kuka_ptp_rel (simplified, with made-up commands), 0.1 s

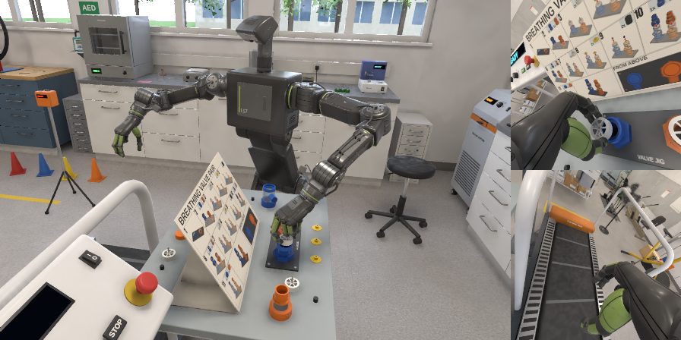R joints 22 68 -14 120 -128 79 -137, 454 -363 181, 1 3 -100, 99 -15 1, 64, tips 15 7 124, 24 86 126, 6 86 125, -10 41 66, -22 39 59. L joints 90 67 -111 85 112 -36 -34, 526 365 91, 1 2 -100, -78 62 1, 32, tips 15 -23 124, 23 -71 125, 6 -70 125, -10 -43 56, -22 -42 51. Torso joints 457. Base. Camera 1289 674 692, -79 -44 -43, -50 87 3

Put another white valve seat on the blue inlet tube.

R: GRIP(63.7)
L: PTP_REL {A1 0.20, A2 0.23, A3 -0.77, A4 1.20, A5 -2.33, A6 1.20, A7 1.81}
L: GRIP(17.7)
